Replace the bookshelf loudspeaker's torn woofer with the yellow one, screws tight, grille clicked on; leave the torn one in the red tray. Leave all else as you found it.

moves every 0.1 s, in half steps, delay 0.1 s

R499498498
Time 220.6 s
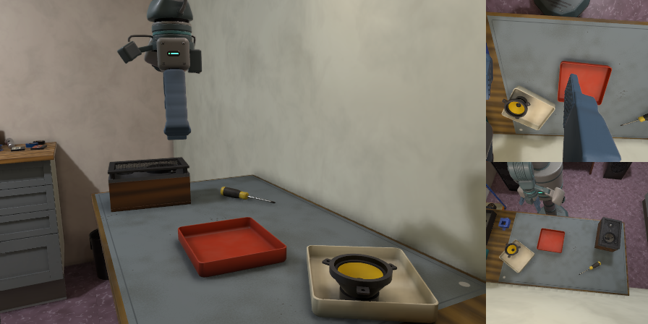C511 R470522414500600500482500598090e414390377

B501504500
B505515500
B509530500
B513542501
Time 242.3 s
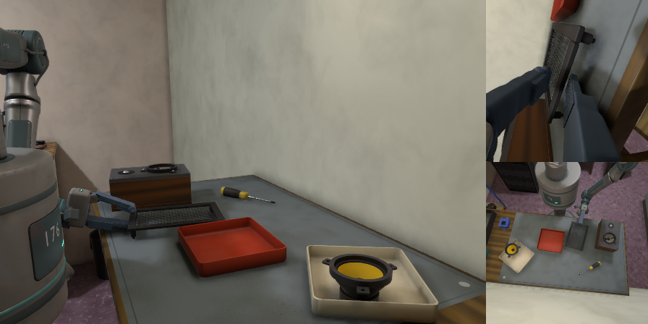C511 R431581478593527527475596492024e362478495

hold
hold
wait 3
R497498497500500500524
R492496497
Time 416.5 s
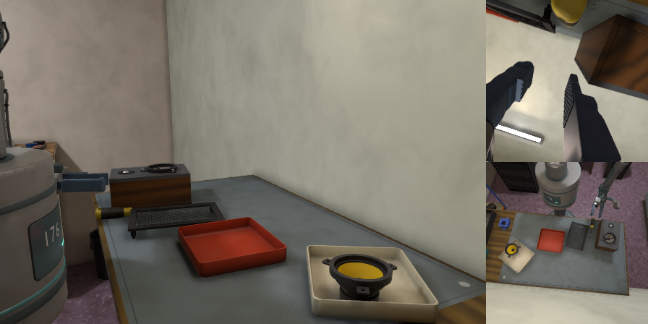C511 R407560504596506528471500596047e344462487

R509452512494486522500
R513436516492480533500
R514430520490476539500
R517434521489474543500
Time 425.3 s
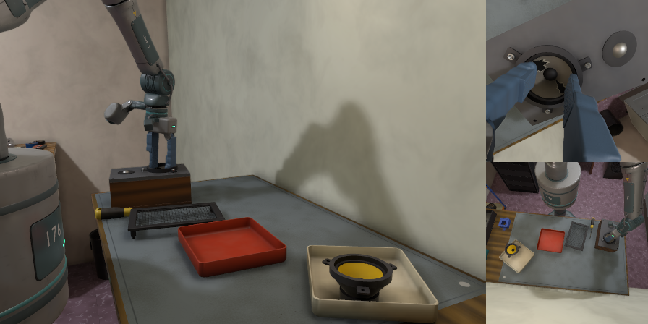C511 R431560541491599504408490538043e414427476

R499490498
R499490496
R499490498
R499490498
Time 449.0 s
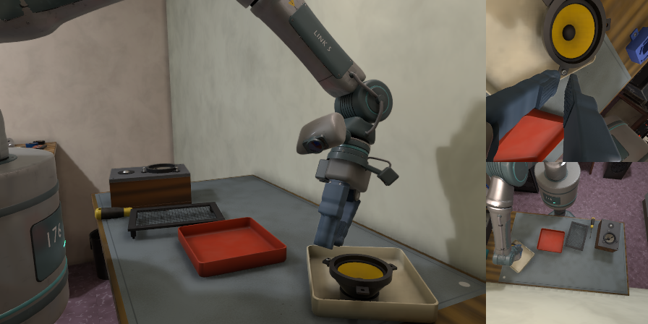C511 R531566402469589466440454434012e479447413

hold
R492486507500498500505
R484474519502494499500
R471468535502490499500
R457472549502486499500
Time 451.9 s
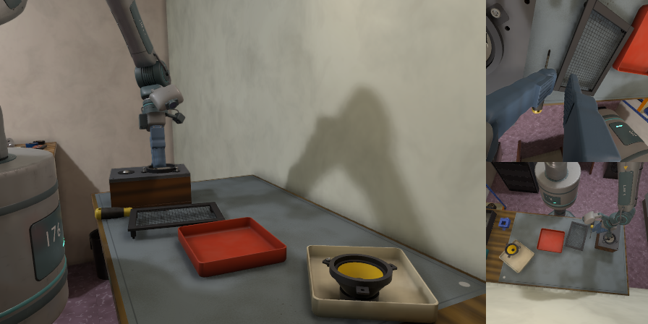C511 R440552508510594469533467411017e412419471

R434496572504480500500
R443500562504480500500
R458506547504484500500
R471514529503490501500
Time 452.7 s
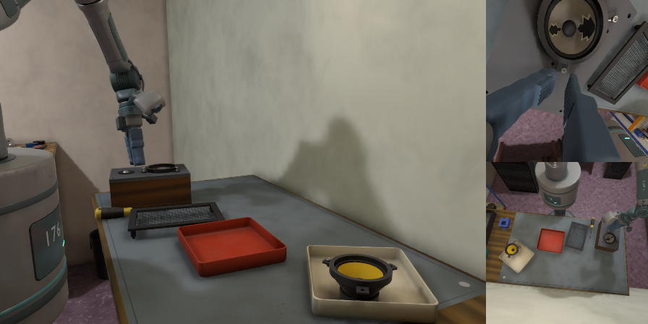C511 R422556528516595475551470419017e400426479

hold
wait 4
R498496494
hold
hold
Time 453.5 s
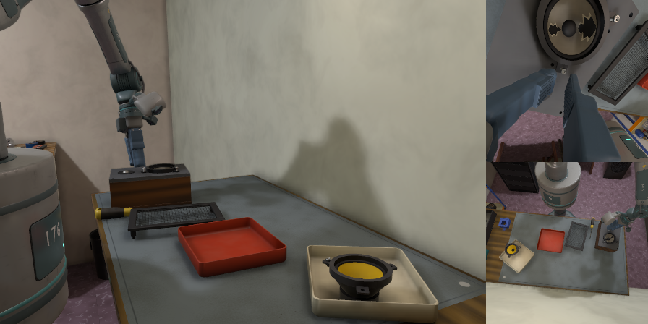C511 R423556528516596475551470419017e400426479

R499498498
hold
R499498498500498500496
R501500497
R502500499
R502502499
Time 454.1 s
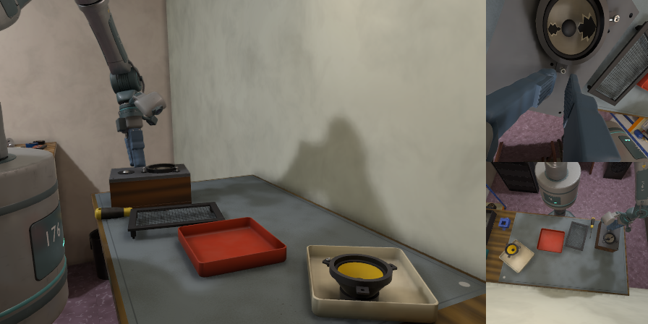C511 R423556528516596475551470419017e400426479

R502502499
R504502500
R504502500
hold
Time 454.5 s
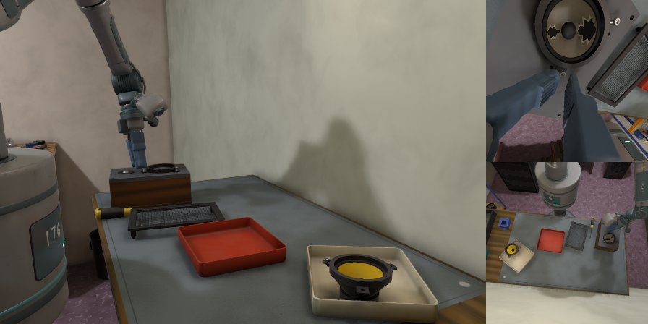C511 R424557528516596475551470420013e401427480

hold
hold
R497500497
R499502496
R500506496
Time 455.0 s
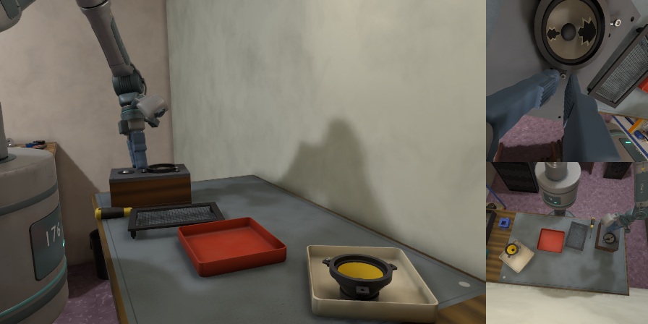C511 R424558528516596475551470420013e401428480

R500506496
R499506496
R499504498
hold
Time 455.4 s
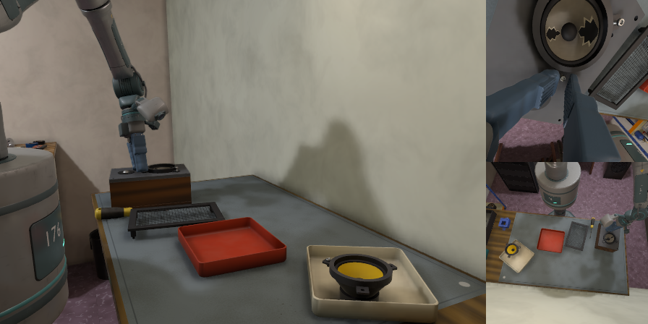C511 R424560528516596475551470420013e401429481

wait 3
R499498496
R499500496
R499502496
hold
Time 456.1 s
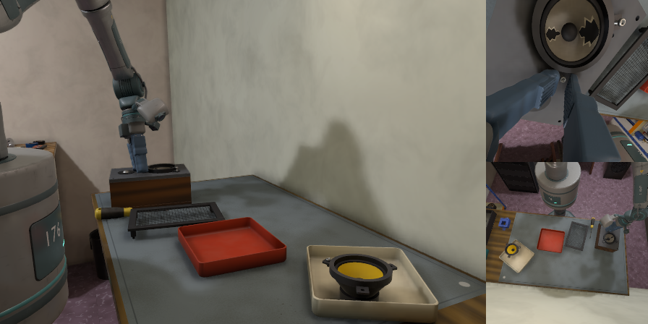C511 R424561528516596475551470420013e401429481

R499502498
R499498498
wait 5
R497496497
R497494499
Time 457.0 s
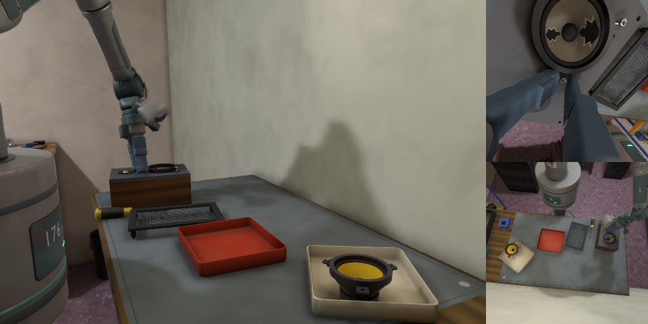C511 R424561528516596475551470420013e401429481

R497494499502500499500
R497496499
R497496499
R496496501
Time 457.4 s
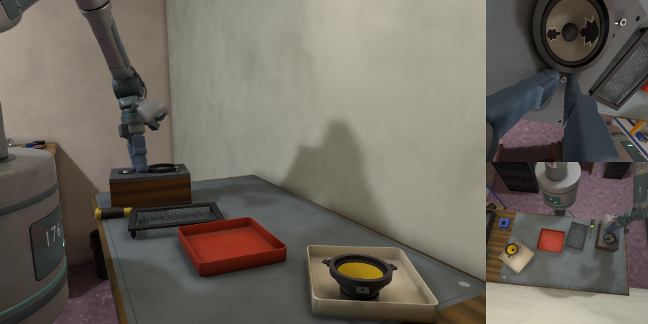C511 R424560528516596476551471419013e401429481

hold
R497498499
hold
hold
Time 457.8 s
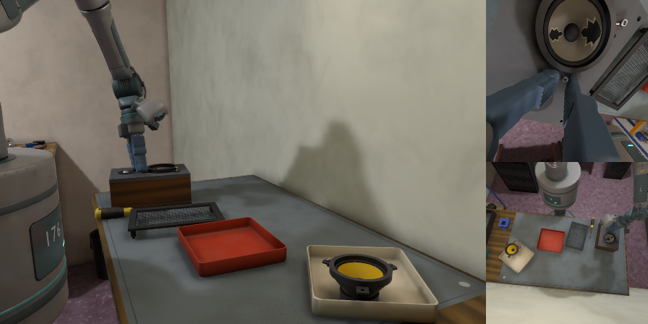C511 R424560529516596476551471419013e401429481

hold
hold
hold
R499498498500500500495
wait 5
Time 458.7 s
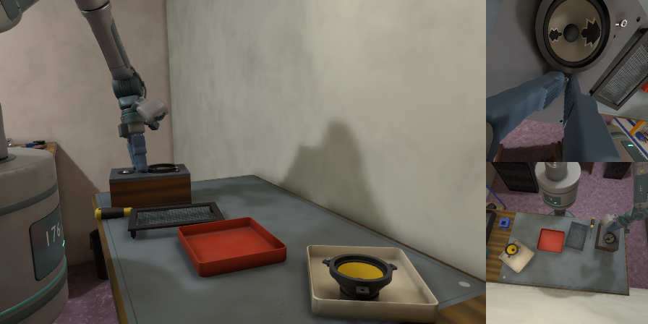C511 R424560529516596476551471419006e401429481

hold
hold
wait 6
R497498499500500500497
hold
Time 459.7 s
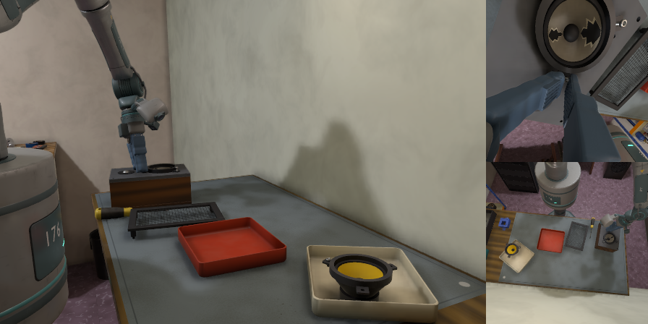C511 R424560529516596476551471419006e401429481

hold
R499500496500500500506
hold
hold
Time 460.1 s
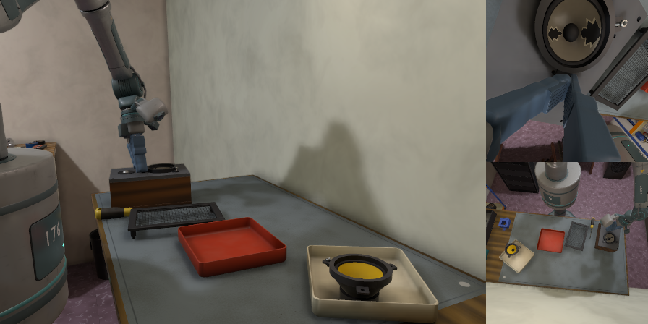C511 R424560529516596475551471419000e401429481

hold
hold
R499500498
hold
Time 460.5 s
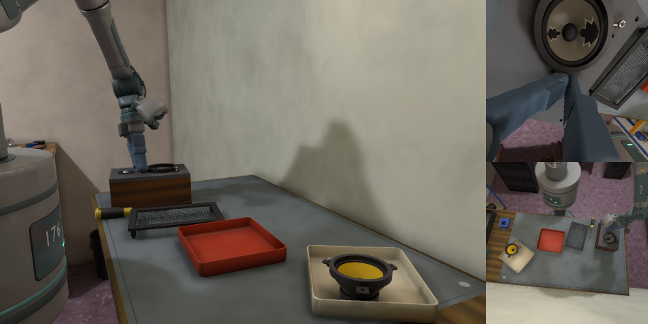C511 R424560529516596475551471419001e401429481

hold
hold
hold
R497498499
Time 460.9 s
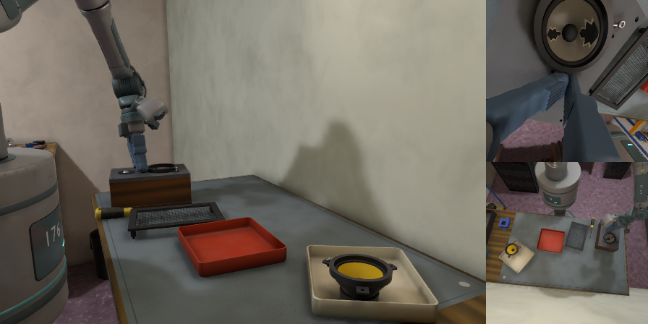C511 R424560529516596475551471419001e401429481

hold
R499496496
R499496496
hold
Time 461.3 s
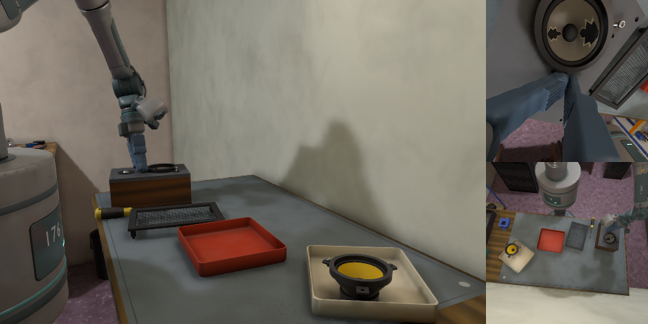C511 R424560529516596475551470419002e401429481

hold
R499496498500500500511
hold
hold
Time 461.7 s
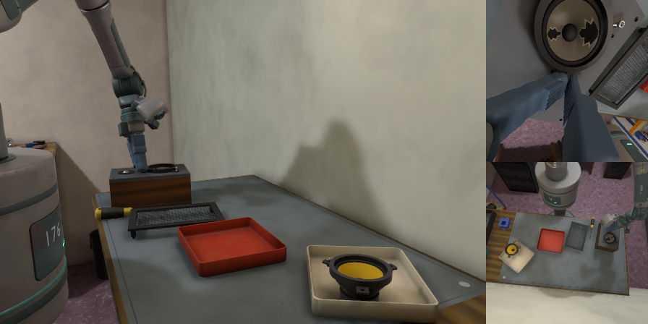C511 R424559529516596475551470419005e401429481

hold
hold
R499496496
hold
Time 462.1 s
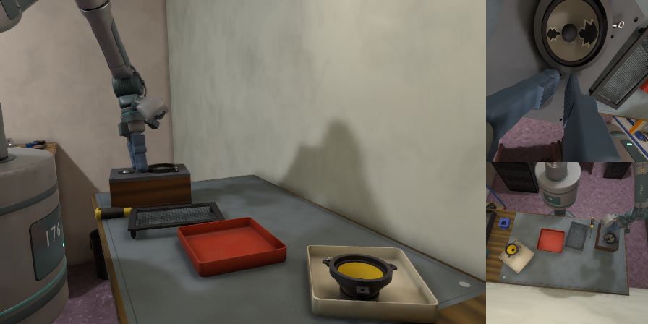C511 R424559529516596475551471419013e401429481

hold
hold
hold
hold
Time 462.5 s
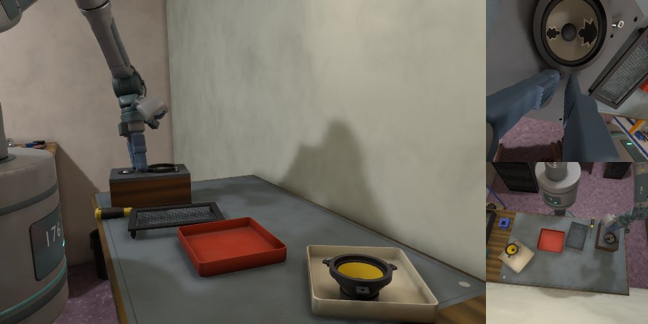C511 R424559529516596475551470419013e401429481

hold
R499492498
R497486499
R497484497
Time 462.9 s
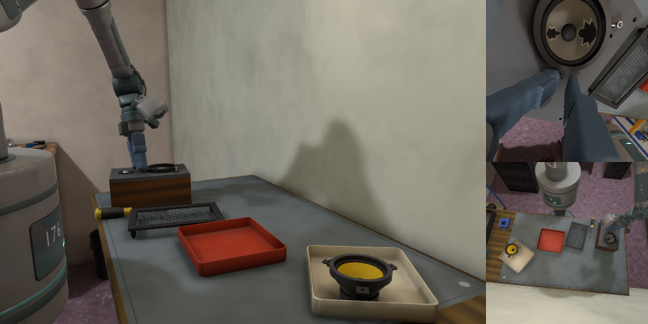C511 R424559529516596475551470419013e401428481

R496482495
R492478490
R490476487
R488480485
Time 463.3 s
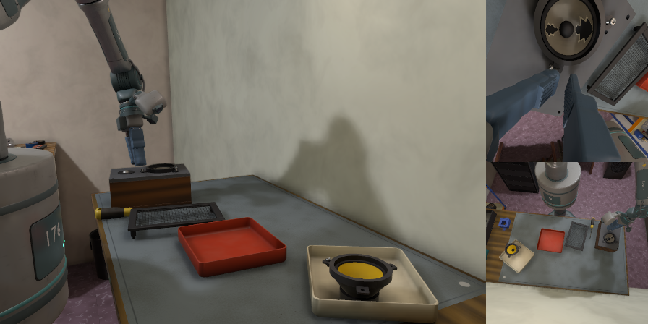C511 R423555528516596475551471419013e400426479

R489484489
R493488492
hold
hold
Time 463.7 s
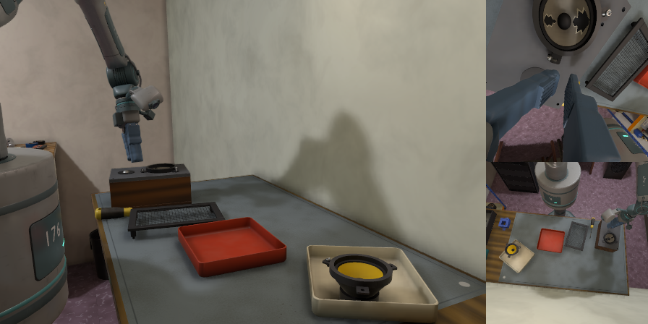C511 R421552526516596475551471419013e399423477

hold
R504490499500506500517
R511482500500514500500
R520482503500524500500
R530486505500534500500
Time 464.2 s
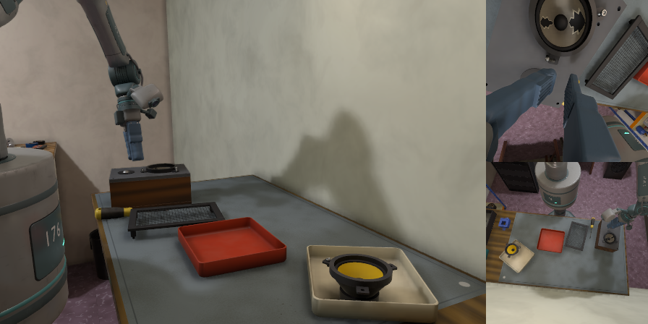C511 R422551526515596474547470417027e400422476

R537492507500546500500
R544496508500554500500
R547498509500556500500
R549498509500556500500
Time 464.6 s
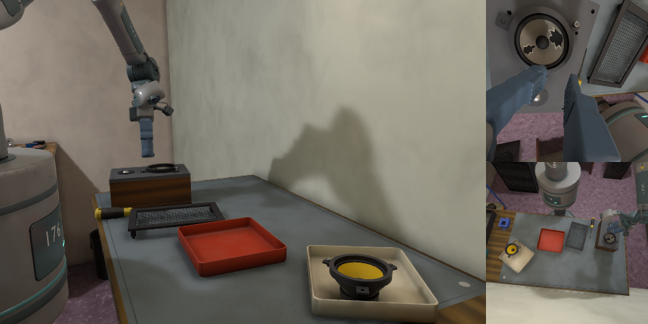C511 R431549528506596471517470406030e407426477

R547498509502558499500
R547502509502556499500
R542504509500550500500
R535508506500544500500
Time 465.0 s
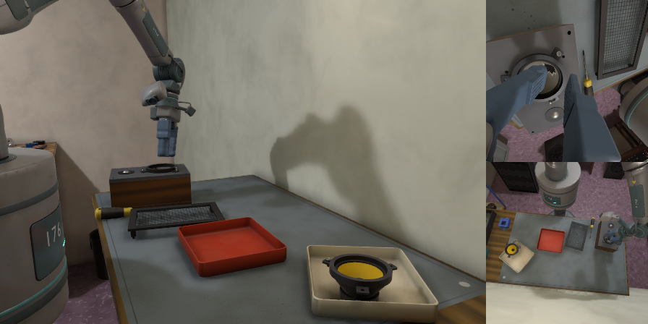C511 R442549531493596472476471407030e417431478

R524512501502534499500
R514518497500522500500
R505518496500510500500
R500518494
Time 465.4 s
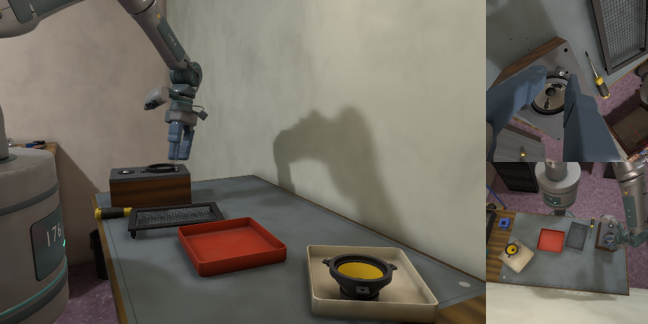C511 R448553532486596474452470417030e423436478

R498510494502500499500
hold
hold
R497496497
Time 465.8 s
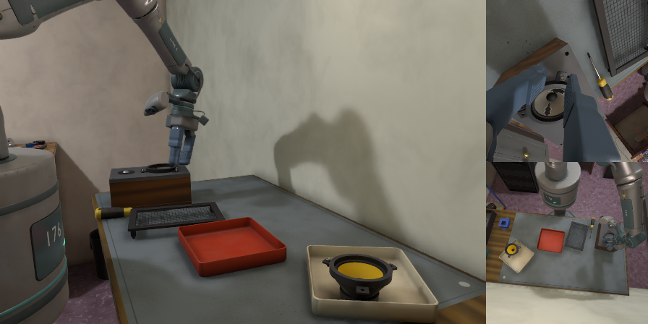C511 R448556531485596475451471418030e424437479

hold
hold
hold
R500498496500500500483
R502500495
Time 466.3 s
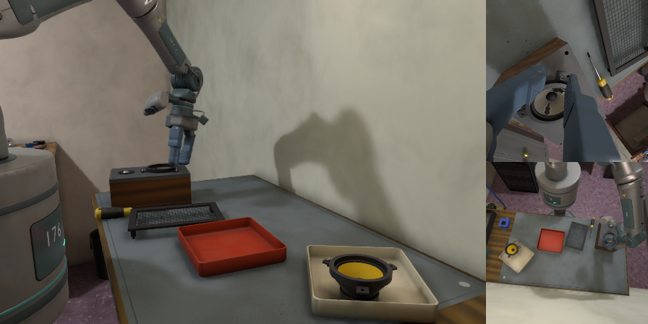C511 R448556531485596475451471418030e424437478

R503502492
R503502492
R503502492
R503502492500502500500
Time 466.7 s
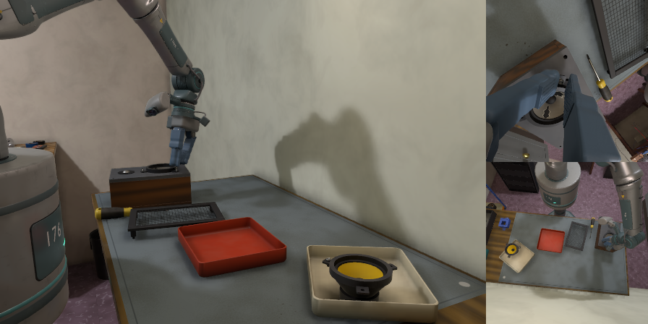C511 R449557530485596475451471418013e425437478

R503502492
R502500493
hold
hold
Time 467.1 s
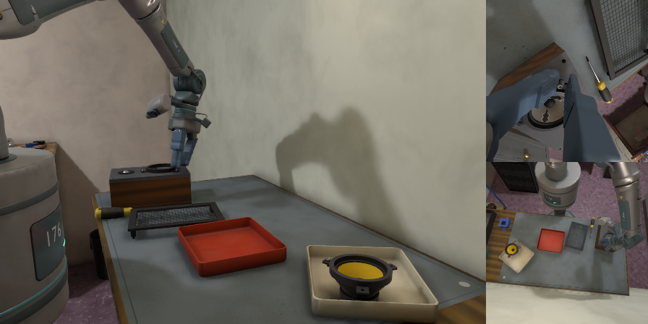C511 R450558529485596475451471418013e425438478

R499498498
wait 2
R499498496
R499502496
R499506496
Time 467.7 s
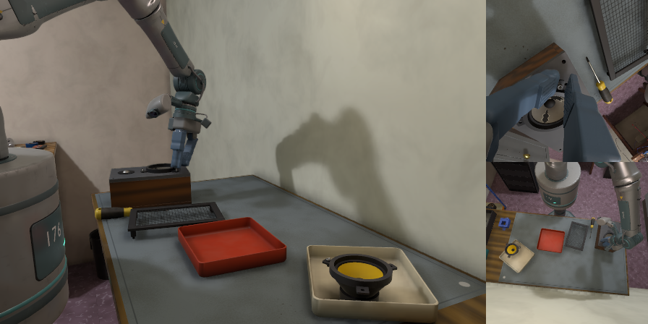C511 R450558529485596475451471418013e426438478

R496506495
R496504495
R497504497
hold
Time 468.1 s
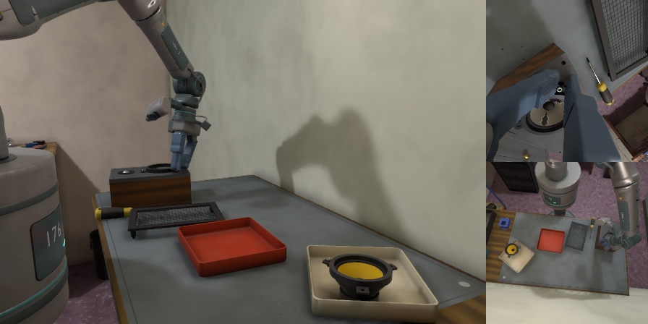C511 R449559529485596475451471418013e426438478

hold
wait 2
R499498496
R499500496
R499502496
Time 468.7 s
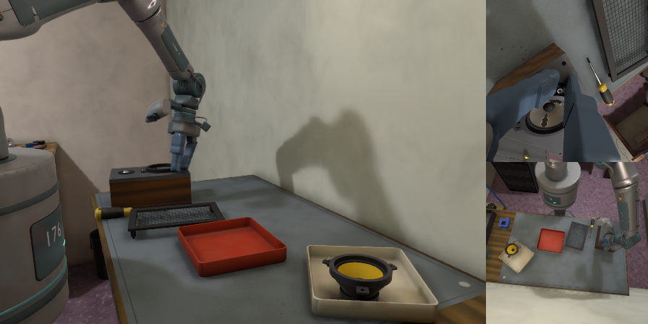C511 R449560528485596475451471418013e426439479

hold
R499500498
R499502498
R497502497
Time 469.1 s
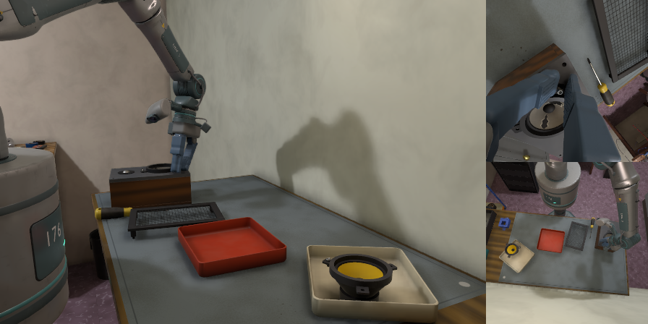C511 R449561528485596475451471418013e426439479

R499498498
hold
hold
R497498497
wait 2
R497496497
R499496498501498502500
hold
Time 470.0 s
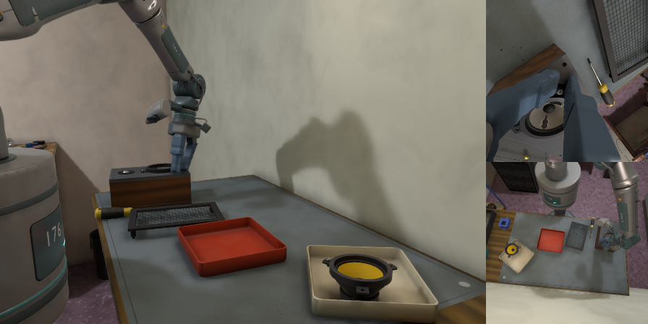C511 R449561528485596475451471418013e426439479

R500496500
hold
R500496500
hold
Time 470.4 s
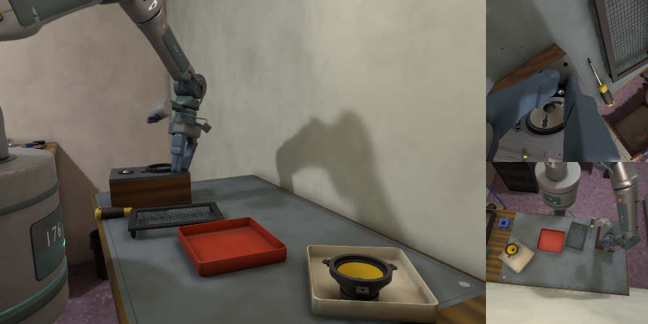C511 R449561529484596475452470418013e426440479

R499498498
hold
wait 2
R499498498499500498495
hold
